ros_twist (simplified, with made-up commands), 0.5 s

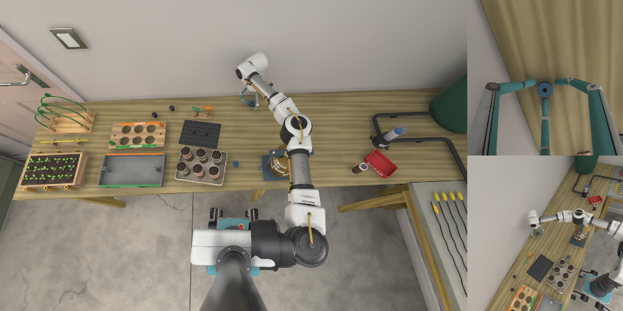R 768 -91 14, 0 0 -100, -77 64 0, 48, tips 0 -30 199, 26 15 199, -26 15 199. Base. Camera 76 -4 962, 36 1 -93, 2 -100 0

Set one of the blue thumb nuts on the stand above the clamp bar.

twist: {linear: {x: 0.000, y: 0.000, z: 0.000}, angular: {x: 0.00, y: 0.00, z: 0.00}}
gripper: {position: 0.025}
thumb: {thumb_x: 0.000, thumb_y: 0.024, thumb_z: 0.000}
index: {index_x: -0.021, index_y: -0.011, index_z: 0.000}
middle: {middle_x: 0.021, middle_y: -0.012, middle_z: 0.000}
cmd_vel: {linear: {x: 0.000, y: 0.000}, angular: {z: 0.000}}
